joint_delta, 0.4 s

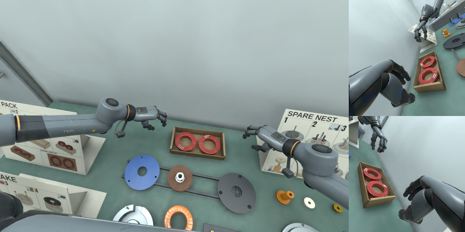R joints -13 75 -28 108 -26 11 79, 473 -276 140, 29 24 -93, 73 57 38, 35, tips 17 21 123, 26 72 125, 6 72 125, -13 40 66. L joints 45 73 -83 102 -22 15 81, 508 122 146, 14 -27 -95, -41 86 -30, 35, tips 16 -21 124, 26 -72 125, 6 -72 125, -13 -40 66. Torso joints 819. Base. Head 6 52. Camera 125 8 717, 61 6 -79, 10 -99 0

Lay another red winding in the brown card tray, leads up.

done
